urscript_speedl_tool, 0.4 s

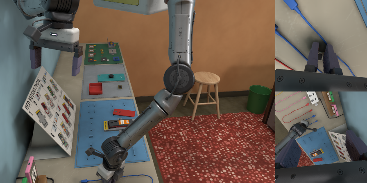R -207 254 599, -14 98 -14, -99 -13 9, 94. L -95 758 680, -16 98 13, 64 0 77, 14. Base. Camera 771, 1 48 88, 100 -2 0

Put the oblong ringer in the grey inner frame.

speedl(in_tool([0.000, 0.000, 0.000, 0.00, 0.00, 0.00]), a=5) # right
rq_move(0) # right
speedl(in_tool([0.023, 0.022, -0.024, 0.02, 0.00, 0.03]), a=5) # left
rq_move(225) # left
set_base([0.000, 0.000, 0.000])
